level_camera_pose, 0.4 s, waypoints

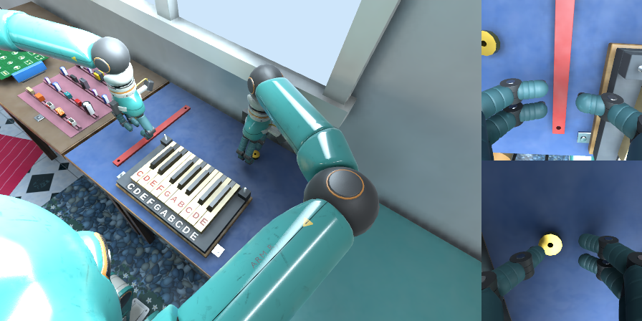R 74 579 440, 0 100 0, -59 0 -81, 34, tips 0 -26 145, 12 25 146, -12 25 146. L -245 566 482, -1 100 0, 81 1 -59, 25, tips 0 21 129, 12 -20 130, -12 -21 130. Base. Camera 619, 5 82 57, 100 -7 0
R519645360500600500441500419034t500500500i500500500m500500500 L439642371499600500581501441025t500500500i500500500m500500500 B500500500

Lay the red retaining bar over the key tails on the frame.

L439643371499600500581501441027t500501501i500498501m500499501 B499500500
